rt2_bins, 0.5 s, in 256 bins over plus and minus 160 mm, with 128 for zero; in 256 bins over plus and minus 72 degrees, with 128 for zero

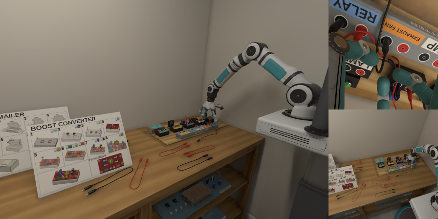R 689 -81 104, 15 -3 -99, 50 87 5, 27, tips 0 -22 133, 113 -37 129, 12 17 132, -13 17 133, -113 -37 129. Base. Camera -198 1065 570, 75 -59 -28, -61 -79 4

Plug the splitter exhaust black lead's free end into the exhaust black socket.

0 128 128 147 128 128 128 175 128 123 128 128 128 128 131 132 128 126 131 128 128 128 128 128 128 128
